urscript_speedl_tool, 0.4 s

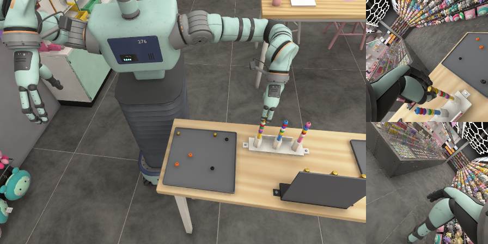R -323 341 349, 0 100 0, -3 0 -100, 81, tips 13 -10 103, 18 89 104, 3 90 105. L 219 603 487, 0 100 1, 22 -1 98, 14, tips 13 -28 104, 20 -54 105, 6 -53 105. Base. Camera 1592, -7 78 62, 100 9 0

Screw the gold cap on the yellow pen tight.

speedl(in_tool([0.000, 0.001, 0.000, 0.00, 0.00, 0.00]), a=5) # right
rq_move(0) # right
set_thumb([0.000, 0.000, 0.000]) # right
set_index([0.000, 0.000, 0.000]) # right
set_middle([0.000, 0.000, 0.000]) # right
speedl(in_tool([0.003, -0.002, 0.000, 0.00, 0.00, -1.99]), a=5) # left
rq_move(204) # left
set_thumb([-0.001, 0.003, 0.000]) # left
set_index([0.000, 0.004, 0.000]) # left
set_middle([0.000, 0.000, 0.000]) # left
set_base([0.000, 0.000, 0.000])
